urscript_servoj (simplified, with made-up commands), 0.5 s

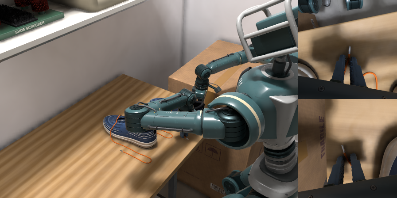R joints 74 39 -91 108 75 -85 45, 412 -134 12, -1 -1 -100, -43 90 -1, 16. L joints 82 32 -103 121 75 -79 75, 337 87 12, 1 1 -100, 28 96 1, 12. Torso joints 372. Base. Camera -278 889 919, 59 -56 -57, -70 -71 -3
right: servoj([1.2941, 0.6726, -1.5817, 1.8864, 1.3097, -1.4760, 0.7823])
right: rq_move(218)
left: servoj([1.4364, 0.5655, -1.8064, 2.1075, 1.3025, -1.3742, 1.3018])
left: rq_move(228)
set_torso([0.372])
set_base([0.000, 0.000, 0.0000])

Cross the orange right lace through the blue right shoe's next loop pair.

right: servoj([1.2927, 0.6717, -1.5818, 1.8842, 1.3085, -1.4753, 0.7812])
right: rq_move(255)
left: servoj([1.4337, 0.5658, -1.8077, 2.1012, 1.3003, -1.3713, 1.2962])
left: rq_move(255)
set_base([0.000, 0.000, -0.0001])
